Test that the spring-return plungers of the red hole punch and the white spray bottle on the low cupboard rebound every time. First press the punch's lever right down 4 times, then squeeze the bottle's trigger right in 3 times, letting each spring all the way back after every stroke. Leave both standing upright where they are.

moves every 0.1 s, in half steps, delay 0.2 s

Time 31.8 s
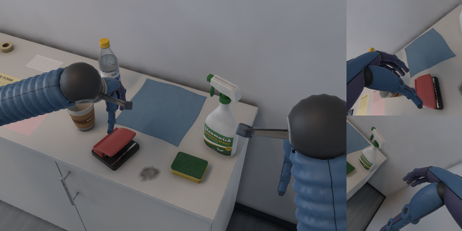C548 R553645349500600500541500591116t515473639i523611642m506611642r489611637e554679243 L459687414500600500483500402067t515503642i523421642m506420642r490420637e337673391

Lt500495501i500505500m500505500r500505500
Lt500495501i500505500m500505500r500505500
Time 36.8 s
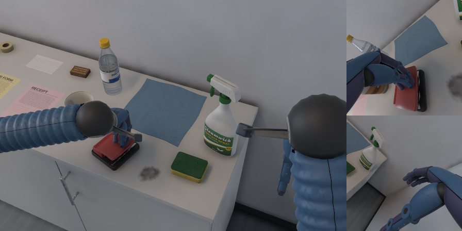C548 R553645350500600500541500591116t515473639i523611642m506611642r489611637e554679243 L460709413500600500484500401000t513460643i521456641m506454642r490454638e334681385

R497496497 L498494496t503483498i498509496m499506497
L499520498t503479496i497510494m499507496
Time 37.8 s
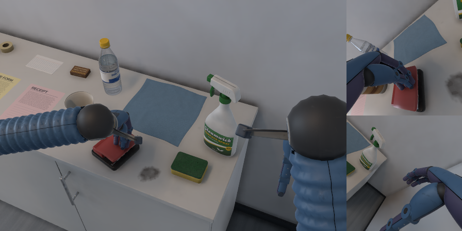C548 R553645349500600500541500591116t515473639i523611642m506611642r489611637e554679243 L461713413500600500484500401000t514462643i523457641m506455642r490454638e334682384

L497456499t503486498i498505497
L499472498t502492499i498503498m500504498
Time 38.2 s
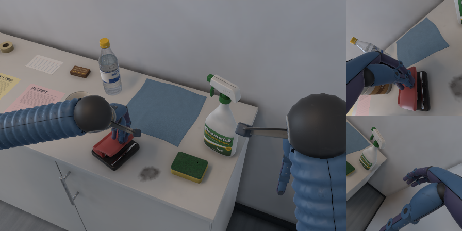C548 R553645349500600500541500591116t515473639i523611642m506611642r489611637e554679243 L460706413500600500484500401000t514460643i523456641m506454642r490454638e335680385

L497538499t502486498
L496548502t502490499i498505498m500505498
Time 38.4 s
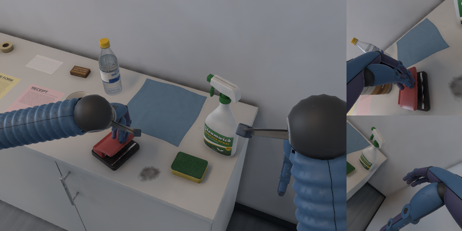C548 R553645349500600500541500591116t515473639i523611642m506611642r489611637e554679243 L461707413500600500484500401000t514460643i523456642m506454642r490454638e335680385

L496546500t502491499
L496532500t502489499i498504498
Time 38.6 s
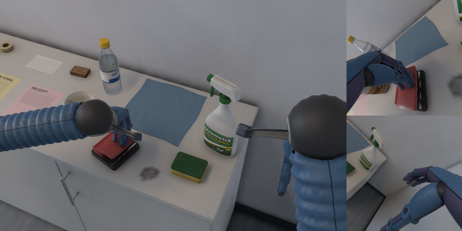C548 R553645349500600500541500591116t515473639i523611642m506611642r489611637e554679243 L461712413500600500484500401000t514461643i523457641m506454642r490454638e334682384

L495518498t503482498i498506497m499505498
L493500499t503481497i498507497
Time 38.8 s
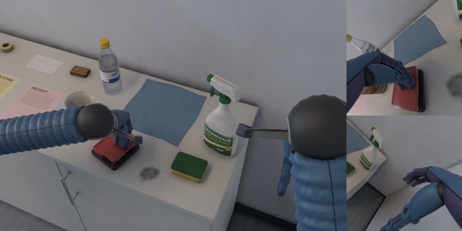C548 R553645349500600500541500591116t515473639i523611642m506611642r489611637e554679243 L461713413501600501484501401000t513462643i523458641m506455641r490454638e334682384

L494480501t503479497i497508496m500506498e504490509
L496460500t503485498i497506497m500506498
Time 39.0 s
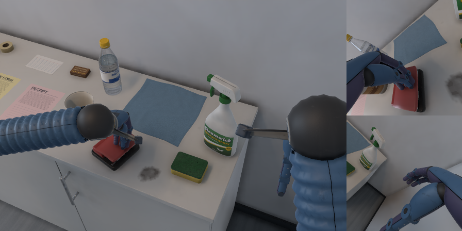C548 R553645349500600500541500591116t515473639i523611642m506611642r489611637e554679243 L461713413500600500484500401000t513460643i523457641m505454642r490454638e334682384

L497456497t502490499i498504498m500505498
L498472496t503488498i498506497m500506497
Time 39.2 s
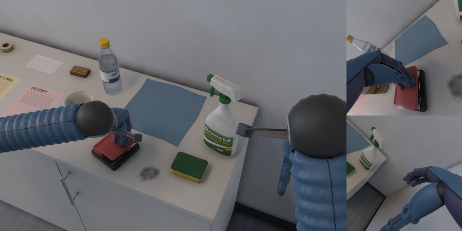C548 R553645350500600500541500591116t515473639i523611642m506611642r489611637e554679243 L460709413500600500485500401000t513459643i522457641m506453643r490454638e334680385

Lt503485498i498508496m500507497
hold
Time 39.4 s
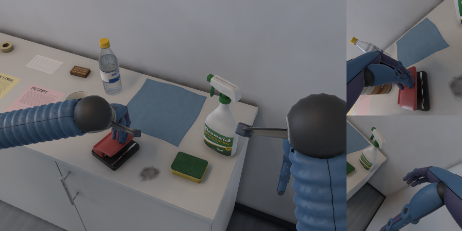C548 R553645350500600500541500591116t515473639i523611642m506611642r489611637e554679243 L460706413500600500484500401000t513460643i523456642m505453643r490454638e335680386

Lt503487498i498507497m500506497
Li498507497
Lt503489498m500506497
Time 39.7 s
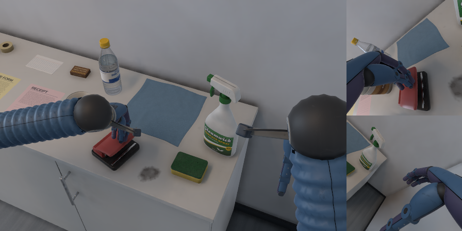C548 R553645349500600500541500591116t515473639i523611642m506611642r489611637e554679243 L460706413500600500484500401000t514460643i523456642m506454642r490454638e335680386

Lt502492499i499505498m500505498
Lt502496500i499503499m500503499
R497496499 Lt501500500i500501500m500502500
Lt501501500i501500500
Lt500502500i500499500m500501500
R476504506507500497500t500503501i500497500m500497500r500497500e503498479 L496484500t500506501i502494501m500495501r499495501
R439520521522500490500t500504502i500495500m500495500r500495500e494510457 L490462502t499524504i504477504m500479503r499480503
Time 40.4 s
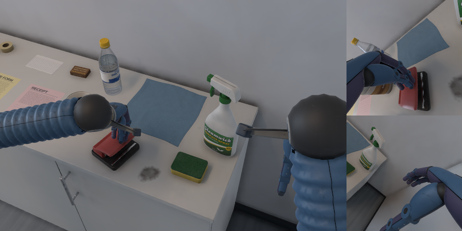C548 R553645349500600500541500591116t515473639i523611642m506611642r489611637e554679243 L460706413500600500484500401000t514462643i524455642m506454643r490454638e335680386

R429528528531506490500i500495500m500495500r500495500 L478440505t499543501i502458502m500455502r500458502
R449524528530516499500t500504501i500495500m500495500r500495500 L463426510t501545497i498457499m500458499r501457499
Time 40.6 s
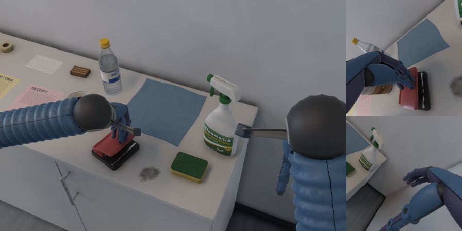C548 R551646351501600504541496591116t515475639i523609642m506609642r489610637e554679239 L460704413500600500484500401000t514466644i525451643m506450644r489450638e335679387

R469518527530522508500t500508503i500498501m500499500 L446426516t501529495i497474497e466470522
R479516527529524511500t500502501i500499500m500499500r500499500 L432436520i497487497m500489497r500488497e449470519
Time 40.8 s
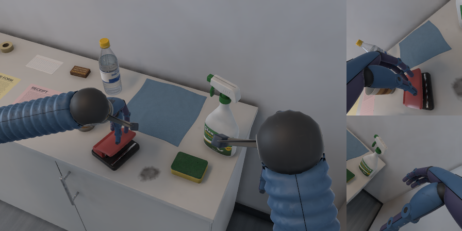C548 R544649354505599515543484589113t515477640i523605642m506606642r490606637e549685237 L457698414500600500485500401061t513495646i527421646m506419646r489421641e332676388

R479516527529524511500m500499500 L422448522t501505498i498496498r500495499e437474511
R479516527531524510500 L418452522e431474507
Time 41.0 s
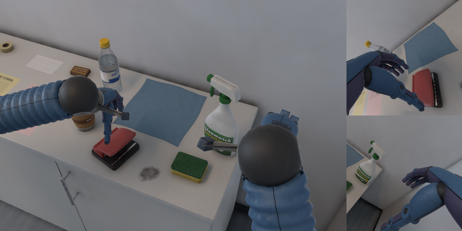C548 R542651357503597523549479584109t515480641i523604643m506604642r490604637e546688237 L453692415500600500484500401092t514512643i525406644m506405644r490405639e330675390

R479516527531524510500 L416456523r500499500e427474504
R479516527529524511500r500499500 L416458523e428474500
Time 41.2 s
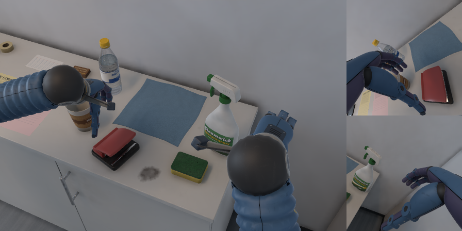C548 R539653362501594535559471575108t515480642i523603642m506604642r490604637e535698238 L443685418500600500484500401100t515516642i523402642m506401642r490401638e319670391

R479516527529524511500 L425462523t500500499e436474498
R479518527529524511500 L442470518
